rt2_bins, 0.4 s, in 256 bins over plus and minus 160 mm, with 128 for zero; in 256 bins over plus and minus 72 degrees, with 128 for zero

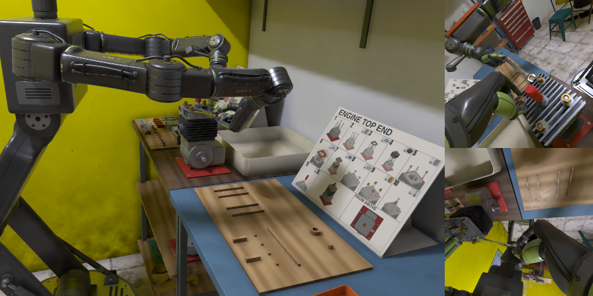R 497 -138 255, -76 65 -9, 3 -10 -99, 0, tips 16 40 124, 17 52 126, 6 46 62, -10 44 55, -22 42 50. L 511 51 238, -6 -6 -100, 12 99 -6, 10, tips 16 -29 124, 15 -65 126, 6 -44 74, -10 -40 66, -21 -39 60. Base. Camera 311 -1201 559, 18 92 -35, 98 -18 4

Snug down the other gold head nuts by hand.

0 128 128 128 128 128 128 255 128 128 128 128 128 128 128 128 128 128 128 128 128 128 128 128 128 128 128 128 127 247 127 124 128 129 133 128 128 128 128 128 128 128 128 128 128 128 128 128
